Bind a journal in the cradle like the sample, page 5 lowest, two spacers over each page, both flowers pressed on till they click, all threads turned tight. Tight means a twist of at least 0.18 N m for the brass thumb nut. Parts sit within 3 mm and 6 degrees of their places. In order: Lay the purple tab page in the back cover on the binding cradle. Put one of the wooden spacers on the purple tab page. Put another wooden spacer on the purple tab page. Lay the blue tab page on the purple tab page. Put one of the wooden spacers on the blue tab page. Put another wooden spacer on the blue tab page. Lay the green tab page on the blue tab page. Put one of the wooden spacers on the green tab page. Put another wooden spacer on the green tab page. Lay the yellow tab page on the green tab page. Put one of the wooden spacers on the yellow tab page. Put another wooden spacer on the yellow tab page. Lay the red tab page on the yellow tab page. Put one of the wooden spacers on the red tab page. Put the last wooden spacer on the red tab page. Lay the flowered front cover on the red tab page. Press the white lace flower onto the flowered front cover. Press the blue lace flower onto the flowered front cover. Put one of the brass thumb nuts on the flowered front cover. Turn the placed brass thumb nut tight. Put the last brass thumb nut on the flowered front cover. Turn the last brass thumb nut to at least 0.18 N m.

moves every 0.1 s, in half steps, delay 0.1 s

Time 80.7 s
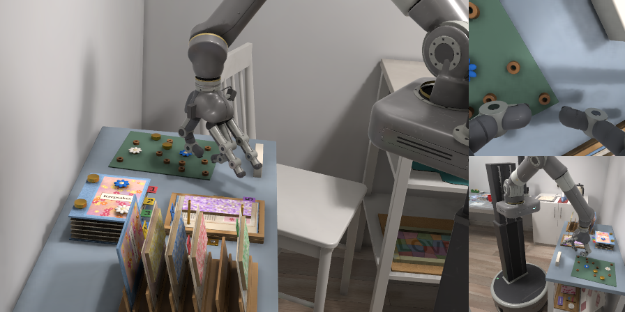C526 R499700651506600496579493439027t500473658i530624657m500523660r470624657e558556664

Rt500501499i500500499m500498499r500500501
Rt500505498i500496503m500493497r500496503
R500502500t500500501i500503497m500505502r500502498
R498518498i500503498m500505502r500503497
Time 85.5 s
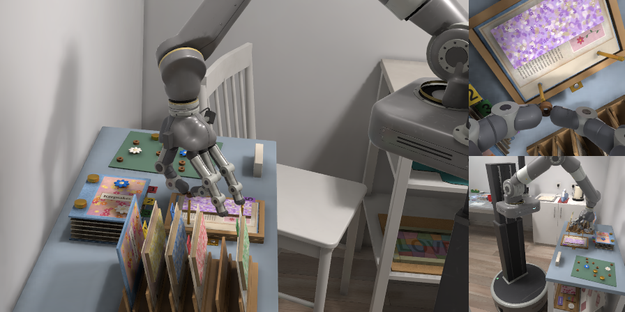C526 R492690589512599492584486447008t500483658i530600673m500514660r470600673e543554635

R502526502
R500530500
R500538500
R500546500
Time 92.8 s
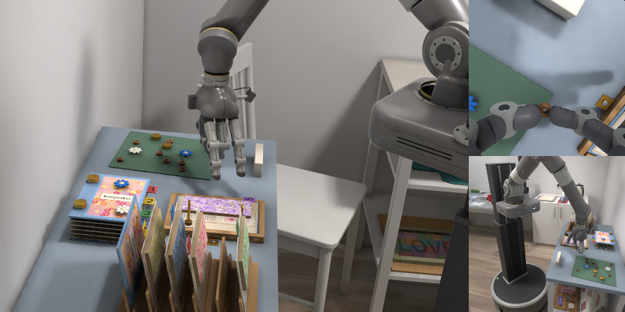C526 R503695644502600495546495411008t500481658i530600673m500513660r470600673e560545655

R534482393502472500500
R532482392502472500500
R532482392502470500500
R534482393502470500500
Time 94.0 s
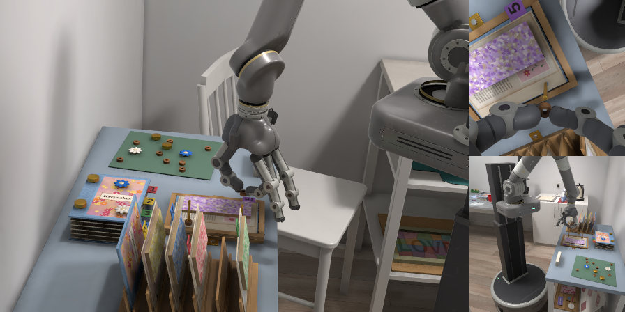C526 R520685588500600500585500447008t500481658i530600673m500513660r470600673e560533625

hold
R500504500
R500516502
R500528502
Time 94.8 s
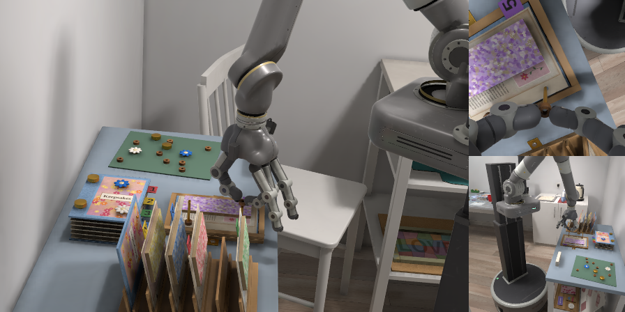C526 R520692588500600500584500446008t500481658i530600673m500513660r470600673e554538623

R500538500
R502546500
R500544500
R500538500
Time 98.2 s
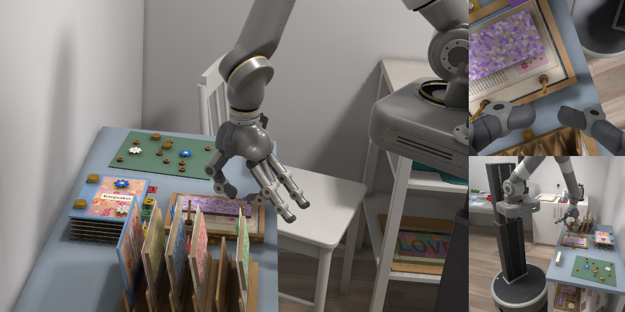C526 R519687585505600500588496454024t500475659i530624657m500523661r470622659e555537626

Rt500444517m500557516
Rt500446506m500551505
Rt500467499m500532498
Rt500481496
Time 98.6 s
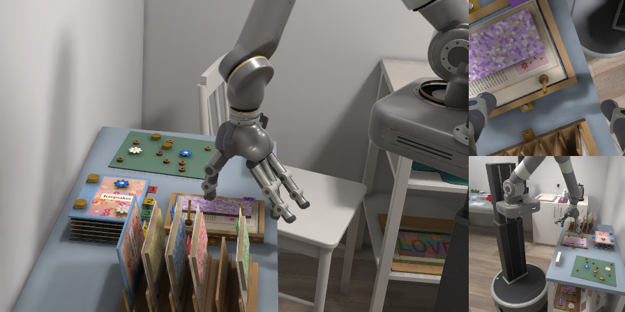C526 R519687585505600500588496454148t500415678i530624657m500586679r470622659e555537626

hold
hold
R490490490500496498500t500507499m500491500r500503497
R478480477499492496500t500511500m500488500
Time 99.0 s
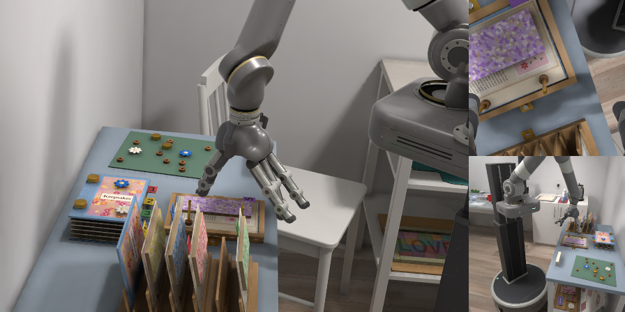C526 R519687585505600500589496454152t500408676i530624657m500591678r470622659e555537626

R474476470497490495500t500510499m500489499
R472474467497490493500t500509499m500490499r500503497
R472474467499490494500t500508499m500489499
R470474467499490496500t500507500m500488500
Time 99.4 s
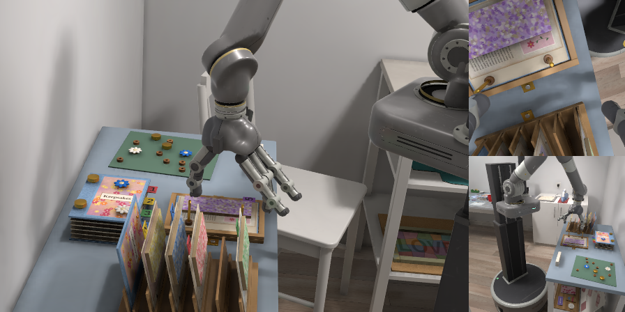C526 R513681578509600499592491461131t500421676i530624657m500575678r470621660e553539627

R471474465497490495500t500507500m500488500
R472474467497490493500t500507500m500487500
R472474467497490493500t500507499m500488500
R473474465497490495500t500508499m500488500
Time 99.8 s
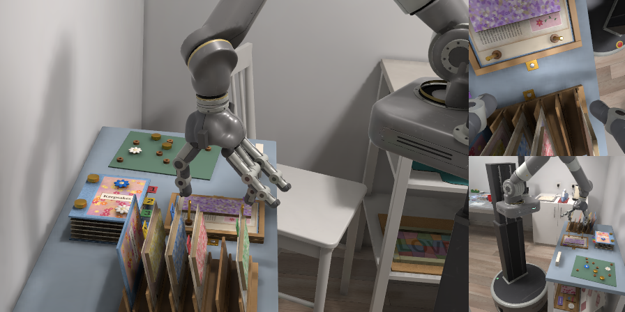C526 R505675570514599498594486470105t500430676i530624657m500558678r470621661e549543625

R472476467499490496500t500508499m500488500
R472474467499490496500t500509500m500488500
R472474467497490493500t500509500m500488500
R472474467497490493500t500510500m500488500
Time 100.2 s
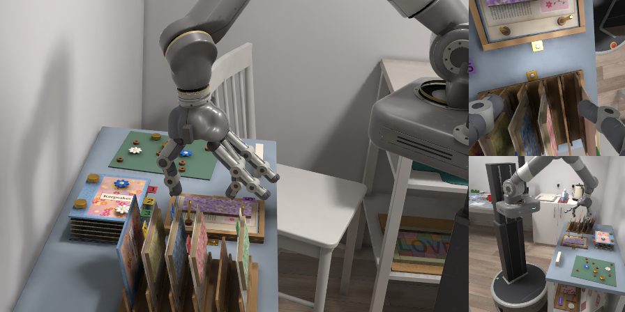C526 R499669562519598498596481477082t500439676i530624657m500544678r470621661e546547621

R470474467499490496500t500510500m500488500
R470474467499490496500t500510500m500488500
R472474467497490495500t500512500m500488500
R472476467497490495500t500512500m500488500
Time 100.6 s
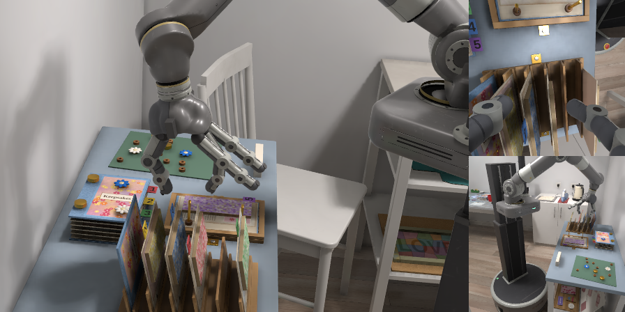C526 R493663555523597498596477485057t500450676i530624657m500530678r470621661e542551616

R472474467499490496500t500512500m500495500
R472476467499490494500t500512500m500495500
R470478467497490493500t500512500m500497500
R472486467497490495500t500512500
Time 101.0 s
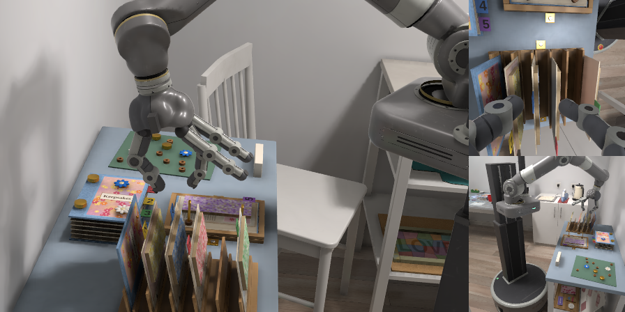C526 R487657547528596499596472494036t500464676i530624657m500523678r470621661e538557608

R480508477498492498500t500512500
R490528488t500501500m500496499
R497522497t500502499i500496503m500492498r500500499
Rt500501500i500500499m500500501r500504496
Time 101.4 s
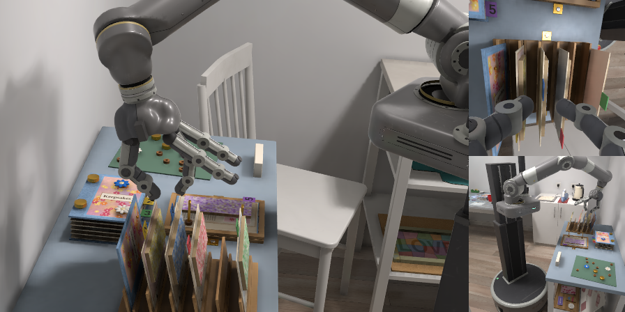C526 R484661544530596499595470497025t500471676i530624658m500519677r470620661e535563604

Rt500504499i500499501m500498499r500504497
Rt500502500i500503498m500505501r500507494
R500504500t500499500m500502500r500505495
R502514500t500502500i500498501m500497499r500501499
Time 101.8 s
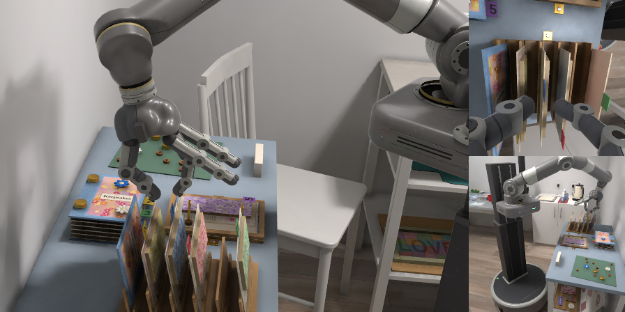C526 R484661544529596499596471497023t500473675i530625657m500520678r470624658e535563604

R506524499t500507498i500495504m500488496r500496503
R508532500t500514495i500493505m500479491r500493506
R508536500t500501501i500505495m500506502r500502498
R508534502t500498502m500512504
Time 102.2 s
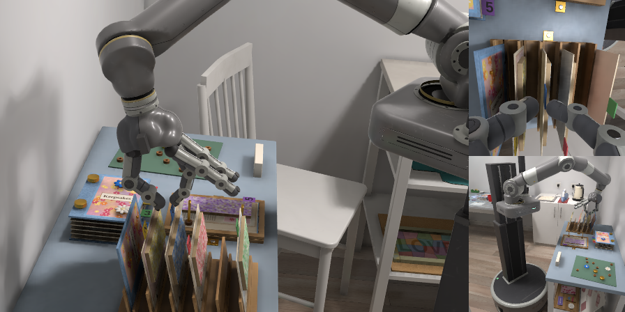C526 R485667544529596499596471497002t500481673i530614666m500506672r470619661e535564605

R508526502i500512489m500516506
R504514501r500502498
hold
Ri500505496
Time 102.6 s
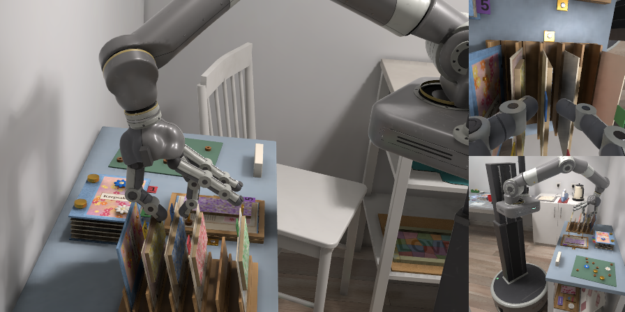C526 R486672544529596499596471497021t500477676i530620661m500522678r470624657e534566605

Rt500504500m500495500
hold
Rt500505500m500494500
Rt500505500m500494500
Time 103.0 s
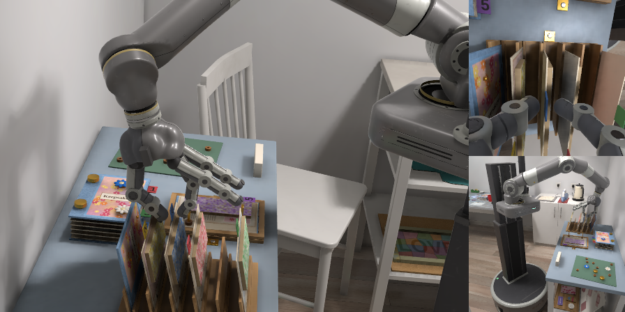C526 R486671544529596499596471497014t500480676i530624657m500517678r470624657e534566605

Rt500504500m500494500
Rt500505500m500494500
Rt500505500m500494500
Rm500494499
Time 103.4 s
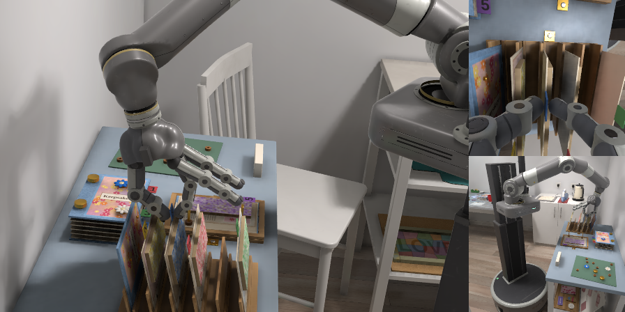C526 R486671544529596499596471497002t500485676i530625657m500511678r470624657e534566605

Rt500505500
Rt500504498m500492496r500499501
Rt500515493i500497503m500476488r500495504
Rt500524486i500493506m500463476r500493506
Rt500526485i500492506m500460473r500492506
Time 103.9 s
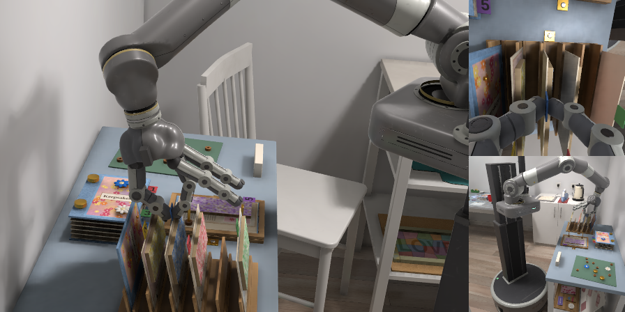C526 R486671544529596499596471497000t500488675i530622659m500507678r470621660e534566605

R500498500t500526485i500492506m500460473r500492506
R496482499i500492506r500492506
R492460500i500492505r500492505
R487434505i500492505r500492505
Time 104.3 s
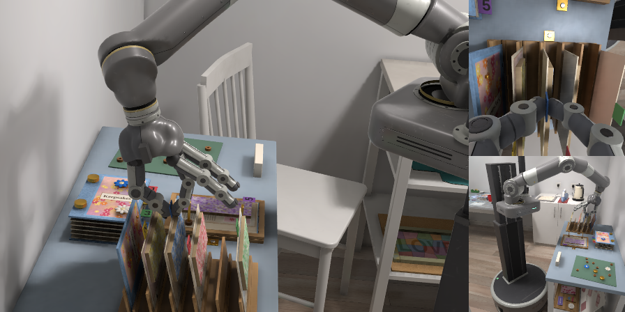C526 R485667544529596499596471497000t500489675i530612667m500507677r470611667e534565605

R484418517496500499500i500492505r500492505
R486428552488502499500i500492505r500492505
R491450586482504500500i500492505r500492504
R497470600480504500500i500492504r500492504e521478611
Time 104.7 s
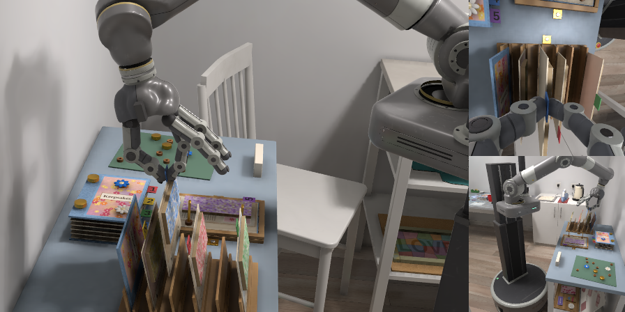C526 R482652554529595491596471498000t500489675i530602673m500507677r470602673e539556615

R500482592480504500500r500493504e513506626
R502490586480506498500e514528634
R505492591479510495500i500497501e517542635
R508494594477514493500e526552633
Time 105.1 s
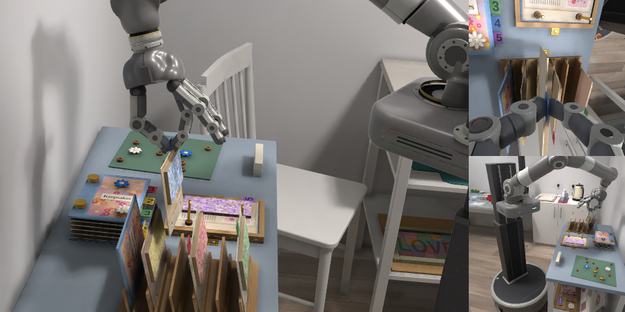C526 R483649574529592475595470498000t500489675i530596676m500507677r470595676e543560644

R516500587476520489500e534550616
R524506577477528483500e538540596
R527510561478532477500
R530514552481534475500
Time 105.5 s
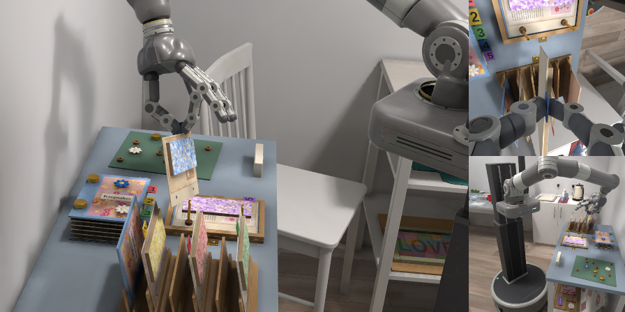C526 R487650591531582453589458485000t500489675i530595676m500507677r470595677e551570667

R531518544483534474500
R533516538483534474500
R533516536483532474500
R531518536483532474500
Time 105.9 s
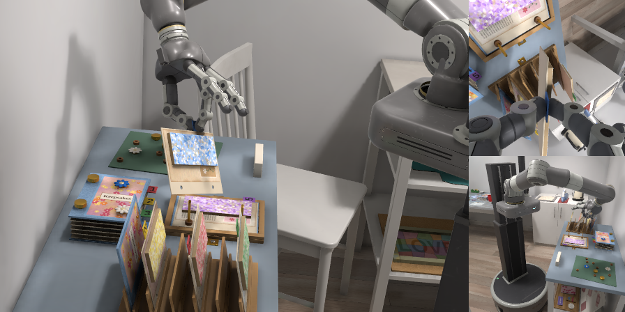C526 R494653600532569435573438470000t500489675i530595676m500507677r470595677e560576681

R532518534483534474500
R533518534483534474500
R535516534483534474500
R533516534485534474500
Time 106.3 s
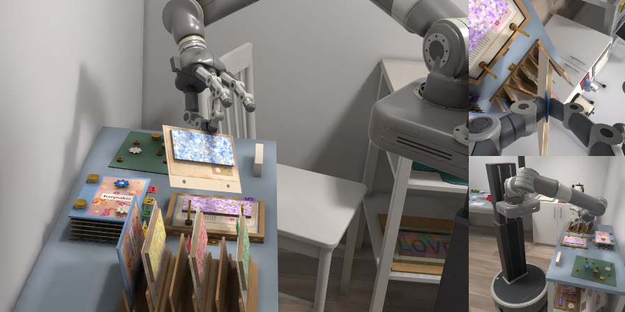C526 R502657607524554419549421463000t500489675i530595676m500507677r470595677e572583692

R534518532485532474500
R536518532483532474500
R536518532483534474500
R533520534485534476500
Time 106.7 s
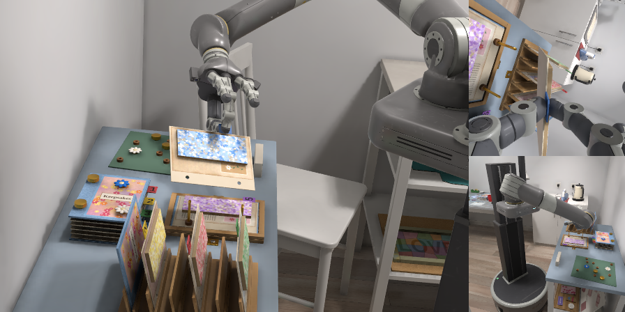C526 R509661614511540409522410463000t500489675i530595676m500507677r470595677e586589701

R532532530485532476500
R529544527486528479500
R519550516490516488500
R509550506497506495500
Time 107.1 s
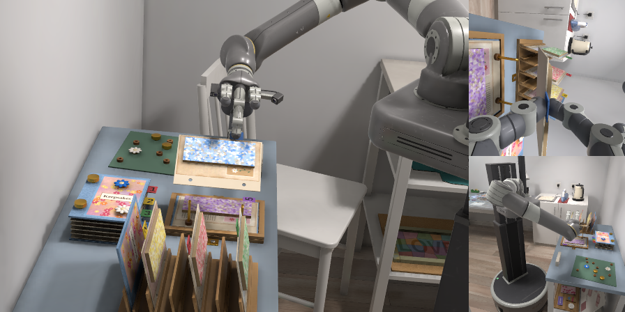C526 R515669619497530405501405470000t500489675i530595676m500507677r470595677e598597706

R502532500500502498500
R500510500
hold
hold
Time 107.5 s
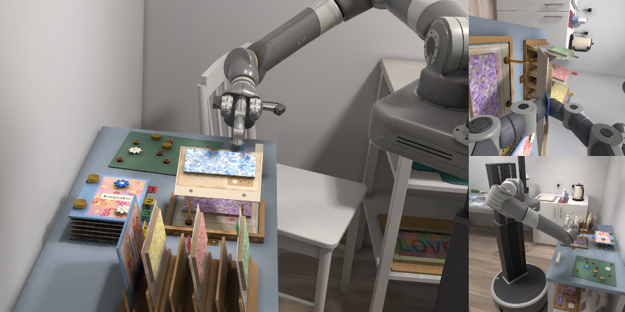C526 R515673620497530405500405470000t500489675i530595676m500507677r470595677e598600706

R500512500498500500500
R500524500
R500524502500500500500
R500520500504500501500
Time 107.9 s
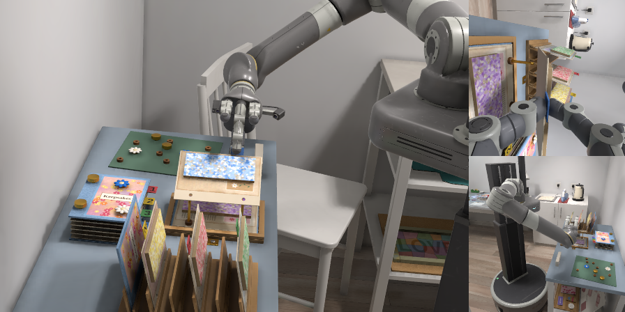C526 R515677620497529404500404471000t500489675i530595676m500507677r470595677e597603706

R500516498506500501500
R500514500506500499500
R500514500506500499500
R500514500506500499500
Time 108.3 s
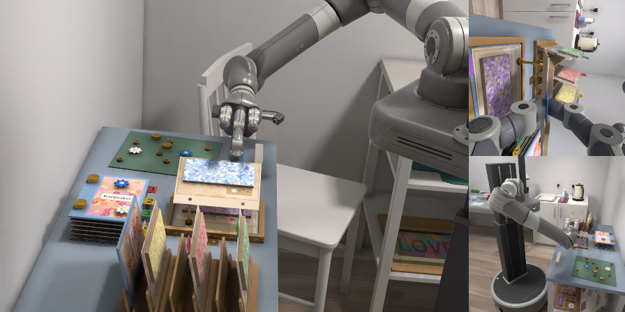C526 R515680620497533405500405467000t500489675i530595676m500507677r470595677e596602706

hold
R500502500502500500500
R500500500502500500500
hold
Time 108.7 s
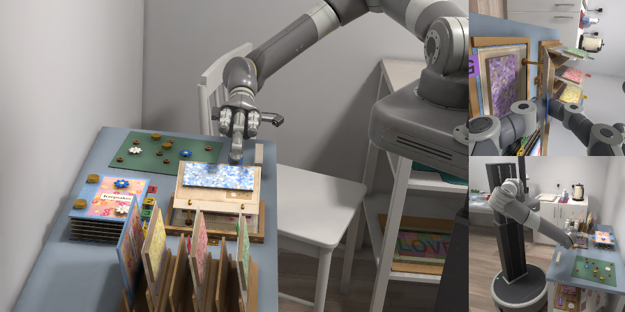C526 R515682619497535406500406465000t500489675i530595676m500507677r470595677e595602705

R502500500502500500500
R502506500506500499500
R500514500512500501500
R498522500520500500500
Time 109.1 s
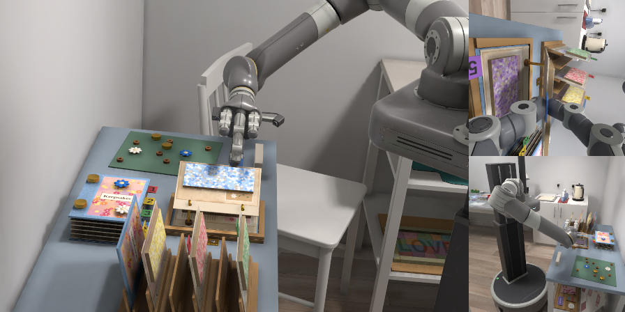C526 R515684619497539408500408461000t500489675i530595676m500507677r470595677e595600705

R498526498525500499500
R500522498520500500500
R500518500516500500500t500520490m500469482
R502514502515500499500t500507497m500489495
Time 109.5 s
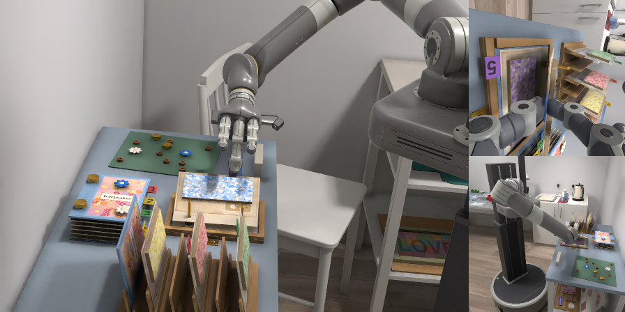C526 R515689619497552415500415448000t500489675i530595676m500507677r470595677e591593703

R501514504516500500500t500499500m500501500
R500516508518500500500t500498499m500502500
R500516508518500500500t500501499m500499500
R501516506516500500500t500501499m500500499
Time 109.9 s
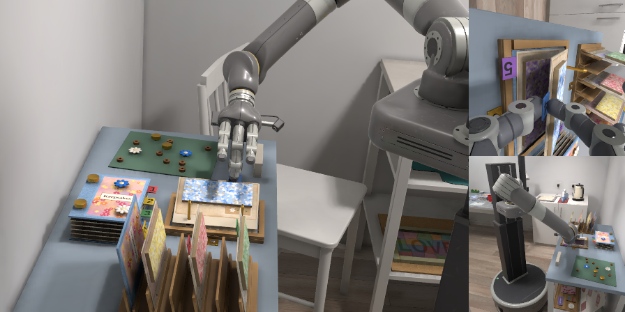C526 R515693621497562422499422438002t500485675i530595676m500510678r470595677e588586701

R501516506516500500500t500497499i500502499m500504499r500502499
R501518506516500500500t500491500i500515492m500510500r500515491
R501518504516500500500t500494500i500517491m500507500r500517491
R501514504516500500500t500490500i500516490m500510500r500517490
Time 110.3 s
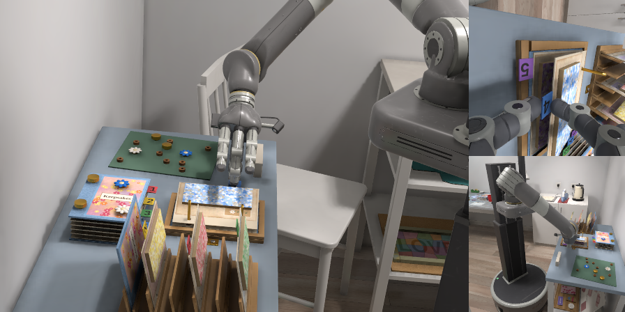C526 R515697622498570429499429430012t500481675i530602673m500516678r470602673e585582698

R499506504516500500500t500494500i500515490m500505500r500515489
R499498504510500500500t500496500i500513490r500511491
R500492508i500510492r500510492
R498478508502500500500t500501500i500504496
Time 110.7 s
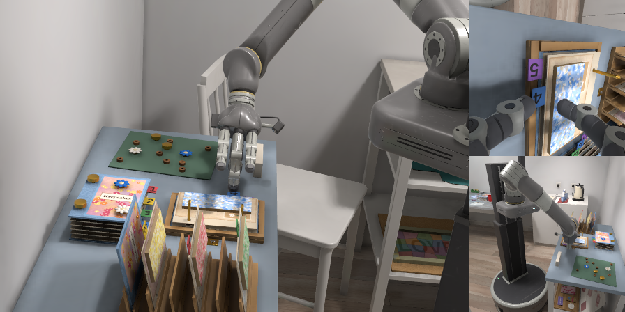C526 R515697623498577436499436423025t500474675i530621661m500522678r470621660e582575695

R494464507506500499500i500505496
R492464508513500499500r500501499
R490474510515500499500
R492486508
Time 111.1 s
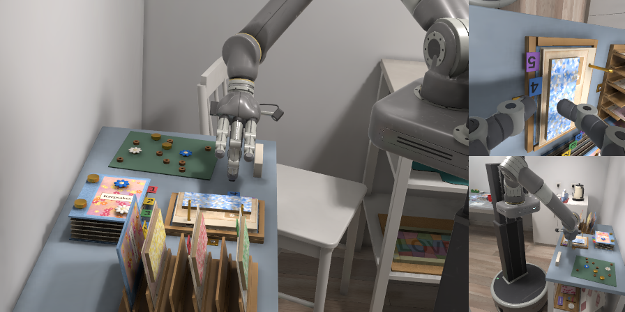C526 R514691625498581441499441419024t500475675i530624658m500522678r470624657e582568692

hold
R498500500500500500500
hold
R500500500t500500501m500501501
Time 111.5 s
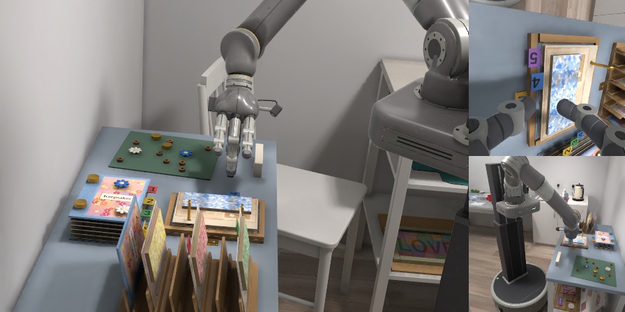C526 R513690626498582443498443418024t500475675i530625657m500522678r470625657e581565689

Rt500491504m500510504
Rt500469508m500532507
Rt500446504m500552503
Rt500445498m500553497
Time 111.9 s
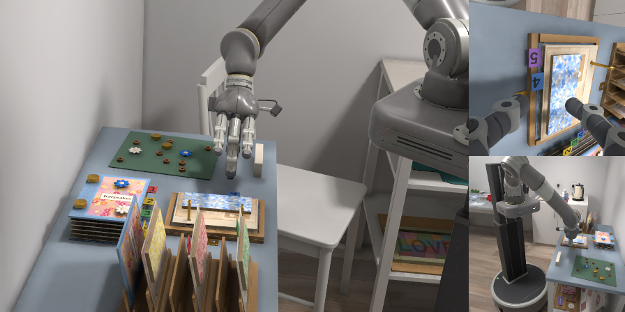C526 R513690626498582443498443418058t500460681i530625657m500541684r470625657e581565689

Rt500456493m500540494
Rt500476493m500522494
Rt500488496
Rm500503499
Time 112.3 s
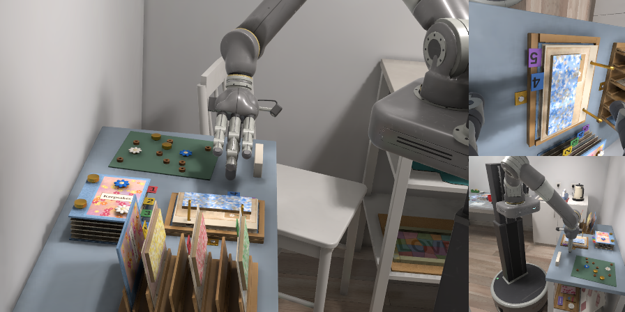C526 R513690626498582443498443418152t500410677i530625657m500589678r470625657e581565689

R498500502t500501499m500497500
R490502510504500499500t500511499m500488500
R480506518509502498500
R473508523513502499500t500510499m500490499
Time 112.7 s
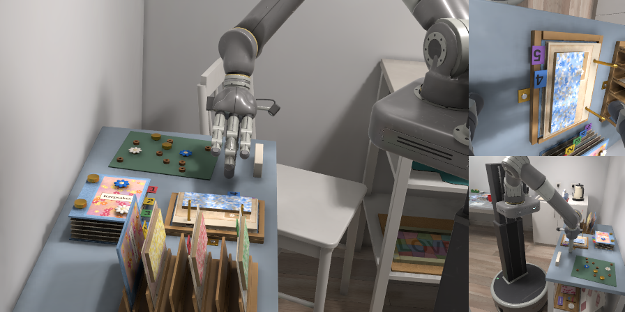C526 R510691628498584445498445416139t500417677i530625657m500580679r470625657e579564688

R471506528513502499500t500508499m500489499
R471506528512502501500t500507500m500488500
R471506528512504501500t500507500m500488500
R470506526513504499500t500507500m500487500
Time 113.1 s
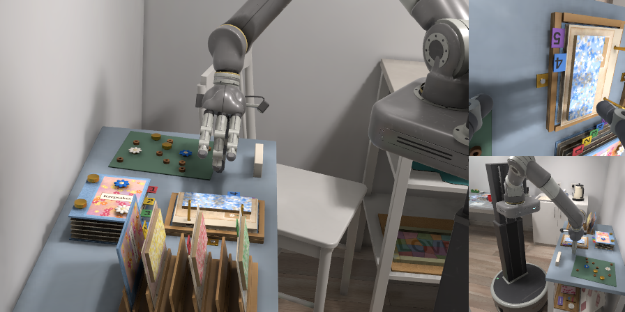C526 R505692634498588452496452412121t500425676i530625657m500569678r470625657e575563685

R470506526513502499500t500507500m500488500
R469508528513502499500t500508500m500488500
R472508527513502499500t500508499m500487500
R472508527513502499500t500509500m500488496
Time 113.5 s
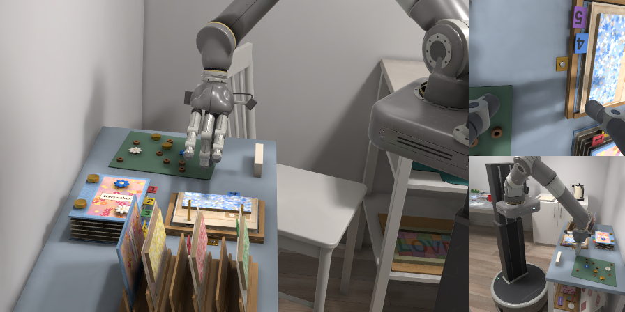C526 R497694641498592462493462408095t500434676i530625657m500552678r470625657e569562679

R470506526512504501500t500509500m500488491
R472506527513504499500t500510500m500487483
R472506527513502499500t500510500m500488486
R469508528513502499500t500510500m500489491
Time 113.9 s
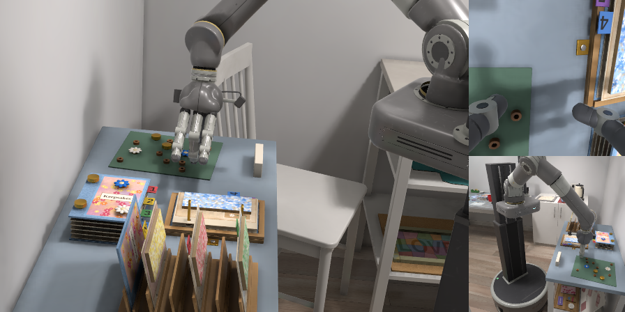C526 R491696647498595470491470405068t500444676i530625657m500535663r470625657e563562675

R469508528512502501500t500511495m500490497
R472506527512502501500t500512489m500494499
R472506527513504499500t500512486m500495500
R470508526513504499500t500513486m500496500
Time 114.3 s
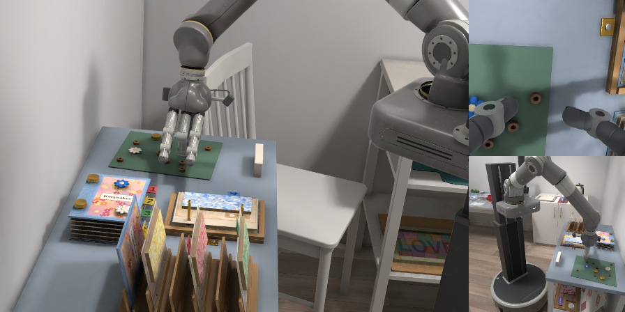C526 R484697653498598479489479403044t500458667i530625657m500526660r470625657e558563671

R470508526513502499500t500510490
R472508527513502499500t500508495
R472506527513502499500t500506499
R472506525512502501500t500505501
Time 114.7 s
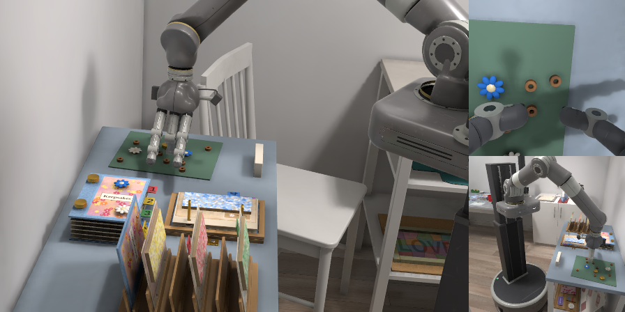C526 R477699660499599488487488402030t500469657i530625657m500523660r470625657e552566666

R477506522510502500500t500503501i500499500
R487504512506502499500t500505499i500497502m500494498r500497502
Rt500503500i500500499m500499500r500499500
Rt500503499i500499501m500494498r500499501
